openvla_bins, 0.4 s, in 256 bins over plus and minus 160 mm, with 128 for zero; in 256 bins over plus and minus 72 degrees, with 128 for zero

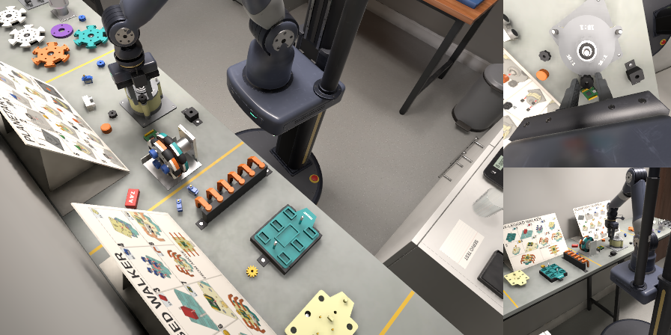R -304 -196 946, -6 53 84, 86 -41 32, 32. Base. Camera 1669, 6 -54 -84

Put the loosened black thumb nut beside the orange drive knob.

127 128 128 126 145 154 73 128 128 128
